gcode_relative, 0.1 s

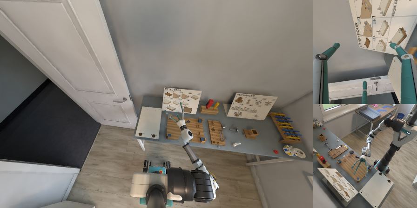R 622 -148 1076, 93 35 -3, -24 57 -79, 175, tips 0 -96 200, 83 48 200, -83 48 200. Base. Camera 47 -3 1986, 57 4 -82, 6 -100 0

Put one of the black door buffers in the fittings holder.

G91 G1 X1.1 Y2.9 Z-6.2 A3.8 B5.3 C-2.1 S174.9
